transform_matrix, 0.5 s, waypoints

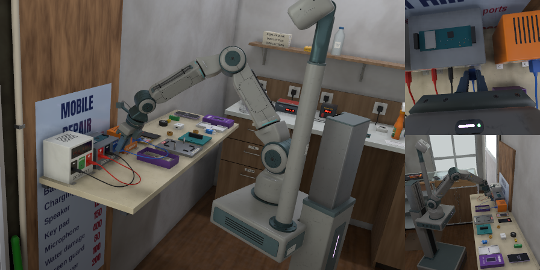R 586 310 958, 38 16 -91, 35 -94 -2, 16. Camera -595 1189 1548, 62 -71 -33, -72 -68 12
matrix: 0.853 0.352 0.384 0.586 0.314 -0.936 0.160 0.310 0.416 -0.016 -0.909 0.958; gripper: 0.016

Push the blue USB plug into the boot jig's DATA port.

matrix: 0.852 0.351 0.389 0.604 0.312 -0.936 0.162 0.317 0.421 -0.017 -0.907 0.960; gripper: 0.000
